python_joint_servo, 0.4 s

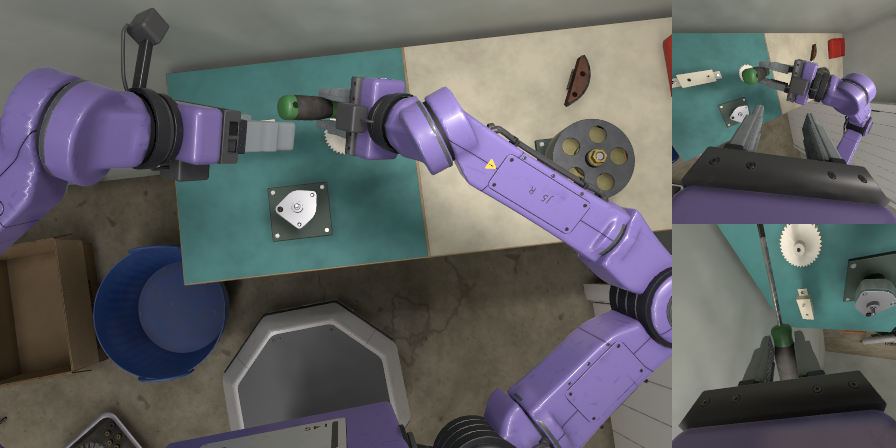R joints 93 64 101 114 76 70 130, 545 -158 182, 44 50 -74, -90 26 -36, 30. L joints 125 23 86 82 114 79 14, 487 -74 343, 6 -64 -77, -43 -71 55, 56. Torso joints 688. Camera 320 -127 930, 9 -1 -100, -19 -98 -1
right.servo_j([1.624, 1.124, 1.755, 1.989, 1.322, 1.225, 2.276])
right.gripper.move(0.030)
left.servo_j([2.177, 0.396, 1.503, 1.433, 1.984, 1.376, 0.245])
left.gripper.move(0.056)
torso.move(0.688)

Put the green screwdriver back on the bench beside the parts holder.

right.servo_j([1.678, 0.728, 1.568, 1.586, 1.159, 1.491, 2.089])
right.gripper.move(0.021)
left.servo_j([2.179, 0.397, 1.503, 1.430, 1.985, 1.383, 0.240])
torso.move(0.689)
